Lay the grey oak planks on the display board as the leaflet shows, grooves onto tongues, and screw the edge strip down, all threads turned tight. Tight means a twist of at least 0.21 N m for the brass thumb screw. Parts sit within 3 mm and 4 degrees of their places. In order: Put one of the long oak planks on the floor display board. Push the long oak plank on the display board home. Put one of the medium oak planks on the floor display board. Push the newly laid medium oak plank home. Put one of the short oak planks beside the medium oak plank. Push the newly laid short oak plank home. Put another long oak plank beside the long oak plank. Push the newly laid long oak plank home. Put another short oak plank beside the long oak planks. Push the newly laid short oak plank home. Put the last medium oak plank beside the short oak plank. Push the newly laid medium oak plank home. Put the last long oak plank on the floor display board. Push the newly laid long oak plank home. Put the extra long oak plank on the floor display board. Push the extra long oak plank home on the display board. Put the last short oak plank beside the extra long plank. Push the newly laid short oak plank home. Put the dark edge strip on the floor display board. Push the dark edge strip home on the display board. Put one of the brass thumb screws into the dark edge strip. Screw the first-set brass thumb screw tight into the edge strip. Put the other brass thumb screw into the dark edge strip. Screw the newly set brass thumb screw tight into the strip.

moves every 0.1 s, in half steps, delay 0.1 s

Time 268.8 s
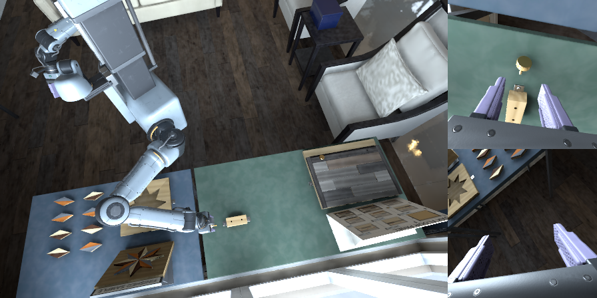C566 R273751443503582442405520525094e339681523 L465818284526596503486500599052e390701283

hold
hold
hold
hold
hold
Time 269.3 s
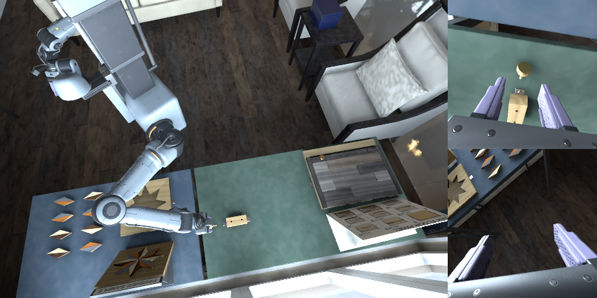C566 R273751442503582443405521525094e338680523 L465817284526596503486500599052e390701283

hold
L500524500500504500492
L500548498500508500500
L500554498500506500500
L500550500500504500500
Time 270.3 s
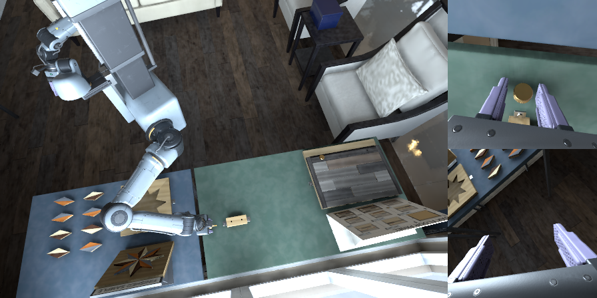C566 R273751442503582443405521525094e338680523 L465832283526596502491500600044e391715281

L500500500500500502460
L500500500500500502460
L500500498500500500460
hold
L500500500500500500461
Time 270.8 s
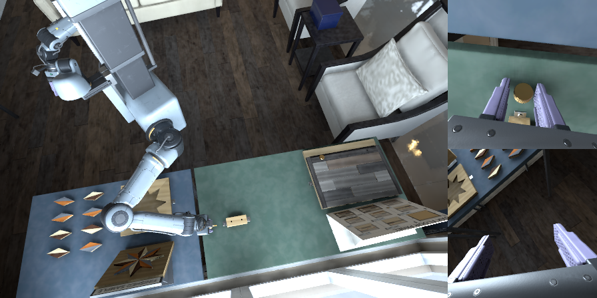C566 R273751442503582443405521525094e338680523 L465832283526597502491500600027e391714280

hold
hold
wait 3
L500474500e502474502
L500446500e497450508
L500422500e488436517
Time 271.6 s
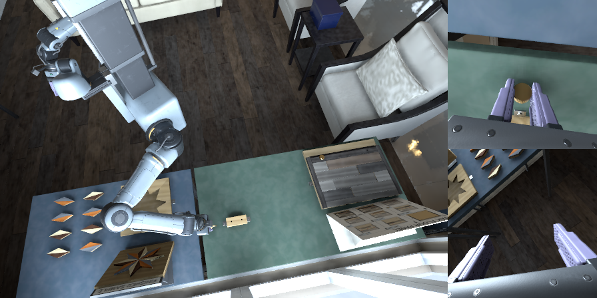C566 R273751443503582443405521525094e338680523 L465828283526597502491500600026e391709281

L500408500e484426525
L498400500e485420533
L500398500e485422539
L502398500e484424543
L500404500e486430545
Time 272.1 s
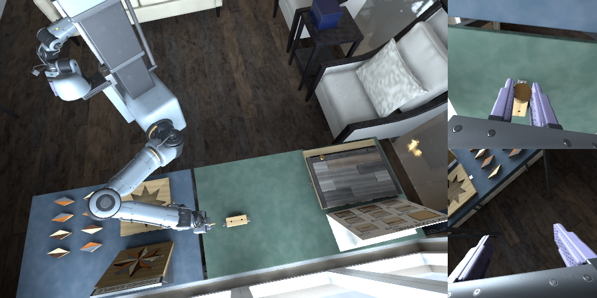C566 R273751442503582442405521525094e339681523 L465802283526597502491501600026e387687291

L500418500e488444543
L500436500e489460535
L502466500e494478520
L502490500
hold
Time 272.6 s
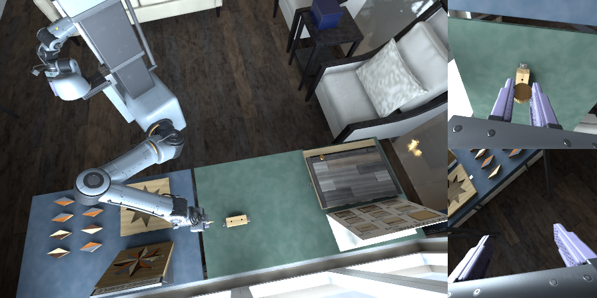C566 R273751442503582443405521525094e338681523 L465785284525597502491500600026e385678298

hold
B500501501
L500500498 B498504511
B494510529
B491516544
B489518550
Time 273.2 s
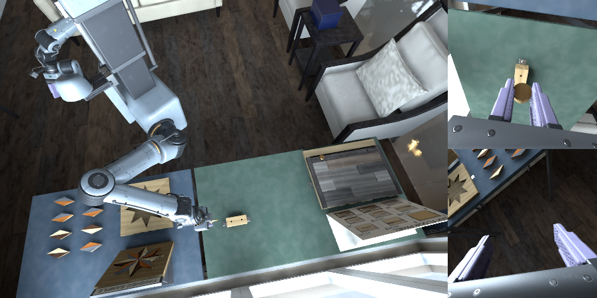C566 R274751434506582443404520519094e334681516 L475785287525597504485500599026e398678296

B490516545
B493512532
B497505515
B499505513
B497510528
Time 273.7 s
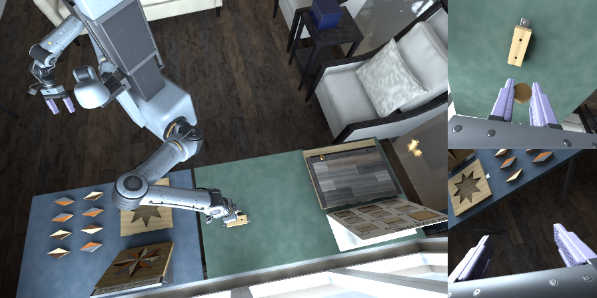C566 R280751416513582444402521507094e329681506 L498785294525597507473500596026e417678294

B494517544
B492520550
B493518545
B496511530
B499505514
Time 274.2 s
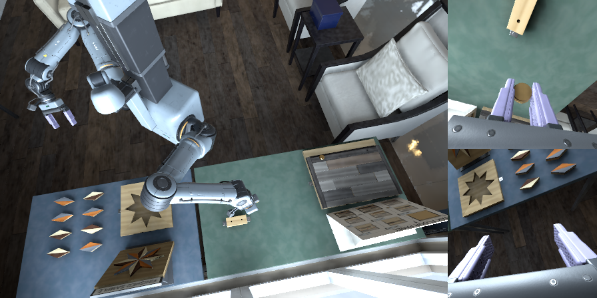C566 R289751392522582447403521491094e323681489 L523785307523597510458500591026e444678294

B499505514
B498512530
B496518545
B496521550
B497518543
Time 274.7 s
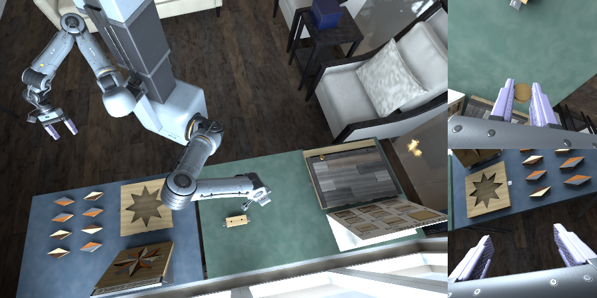C566 R297751375528582450404521480094e320681474 L539785317522597513448500586026e464678296

B498511528
B499505513
B500506516
B500513532
B500519546
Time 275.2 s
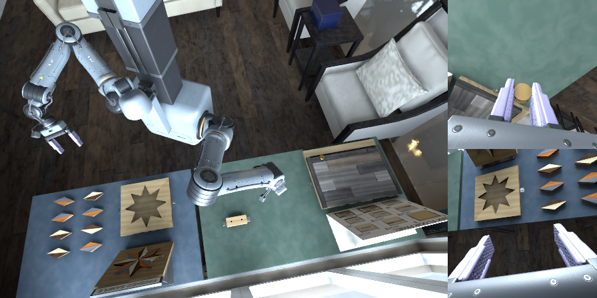C566 R305751361533582453407520471094e318681462 L552786328520597515440500580026e480678299

B500520549
B500517542
B500511526
B500505512
B501506517
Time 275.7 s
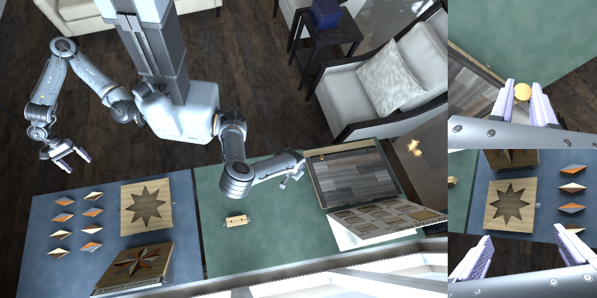C566 R321751341539582458412521457094e319681445 L570785344518597518429500570026e500678304

B502513533
B503519547
B503520549
B503517541
B502510524
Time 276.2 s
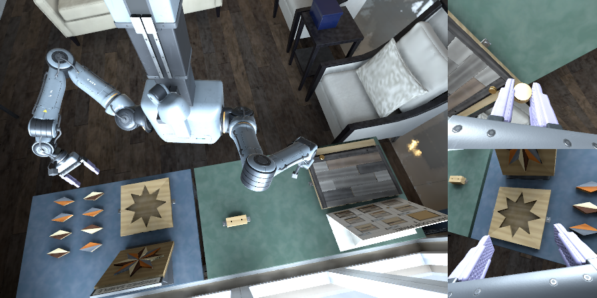C566 R338751322545582464419521445094e321681423 L585785361515597520419500559026e522678312

B501505512
B503507518
B505513535
B507519547
B507520548
